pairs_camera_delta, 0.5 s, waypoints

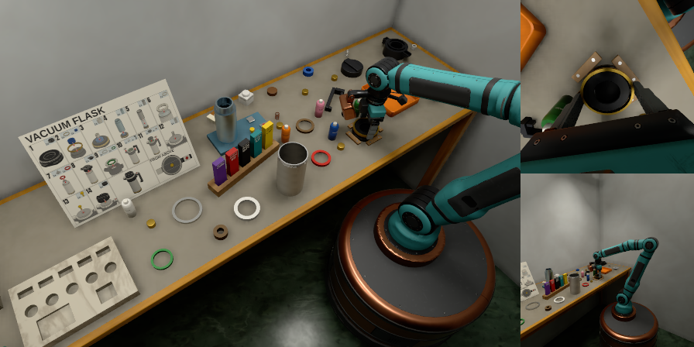R 373 -167 1347, -1 60 80, 7 80 -60, 89. Camera 1017, 1 -60 -80

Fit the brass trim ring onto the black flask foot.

position x=+0 y=+7 z=+10 rotation rx=+0.0 ry=+0.4 rz=+0.5 grip=-5
